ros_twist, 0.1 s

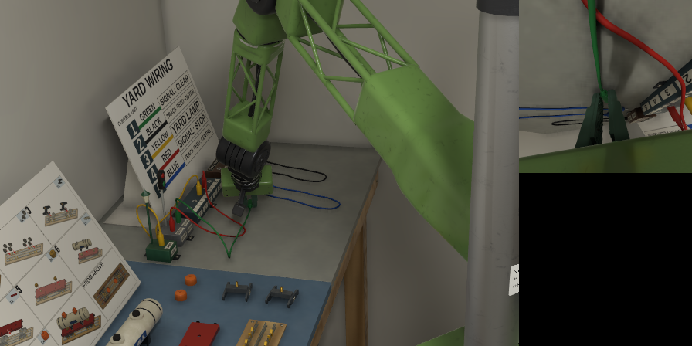R 1024 -60 4, 51 -26 -82, 45 89 0, 10. Base. Camera -586 689 945, 81 -39 -44, -46 -88 -7

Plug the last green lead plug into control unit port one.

twist: {linear: {x: 0.002, y: 0.005, z: 0.044}, angular: {x: -0.02, y: -0.03, z: -0.04}}
gripper: {position: 0.000}
cmd_vel: {linear: {x: 0.000, y: 0.000}, angular: {z: 0.00}}
